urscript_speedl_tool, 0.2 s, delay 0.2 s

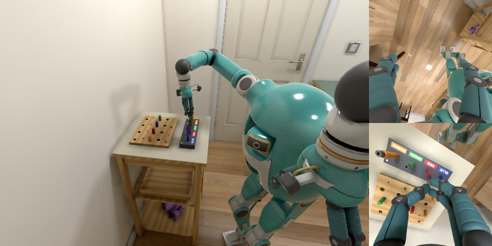R 12 507 862, 9 99 -6, 35 -9 -93, 0, tips 0 -9 145, 12 6 147, -12 2 146. L 203 322 187, 0 100 0, -26 0 97, 126, tips 0 75 145, 12 -74 147, -12 -74 147. Base. Camera 1525, 0 55 83, 100 1 0

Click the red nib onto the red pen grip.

speedl(in_tool([0.009, 0.003, 0.033, 0.00, 0.00, 0.00]), a=5) # right
rq_move(255) # right
set_thumb([0.000, 0.000, 0.000]) # right
set_index([0.000, 0.000, 0.000]) # right
set_middle([0.000, 0.000, 0.000]) # right
speedl(in_tool([0.000, 0.000, 0.000, 0.00, 0.00, 0.00]), a=5) # left
rq_move(0) # left
set_thumb([0.000, 0.000, 0.000]) # left
set_index([0.000, 0.000, 0.000]) # left
set_middle([0.000, 0.000, 0.000]) # left
set_base([0.000, 0.000, 0.00])
